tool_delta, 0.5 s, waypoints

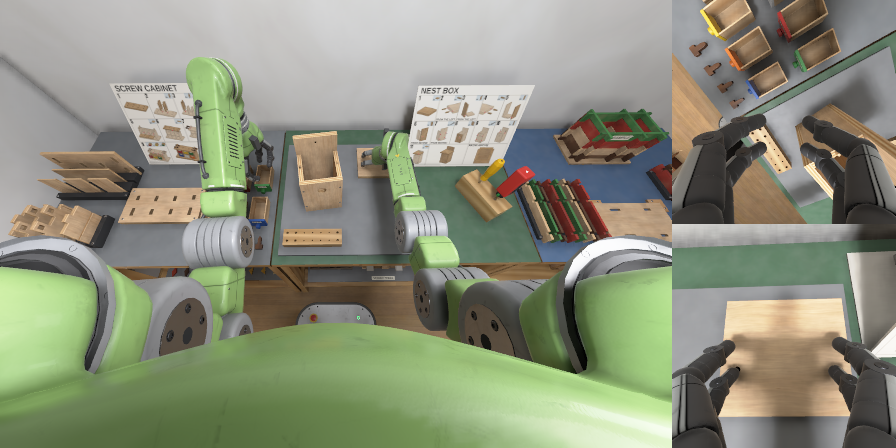R 177 738 632, -2 86 52, 100 1 1, 108, tips 18 -62 146, 18 62 147, -18 62 147, -18 -63 146. L -230 529 426, 1 100 0, 50 0 87, 39, tips 18 28 146, 18 -28 146, -18 -28 147, -18 28 147. Base. Head 0 65. Camera 787, 0 91 42, 100 0 0

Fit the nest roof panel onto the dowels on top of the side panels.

R434500468500492499501t500500500i500500500m500502500r500501500 L500500500500500500501t500500500i500500500m500500500r500500500 B500500500
